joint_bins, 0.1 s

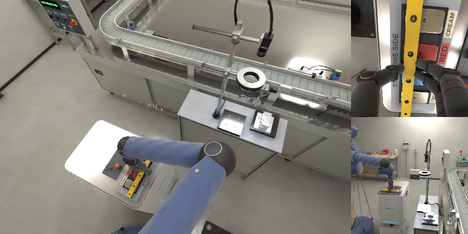R joints 87 36 -116 116 -66 -15 95, 599 -155 -2, 0 1 -100, 30 95 1, 22, tips 0 -23 176, 15 22 177, -15 22 178. Torso joints 873. Base. Camera 361 -469 1111, 49 12 -86, 13 -99 -7

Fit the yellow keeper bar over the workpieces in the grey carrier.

128 128 128 128 128 128 128 15 128 122 130 128 133 130 128 133 130 128 128 128 128
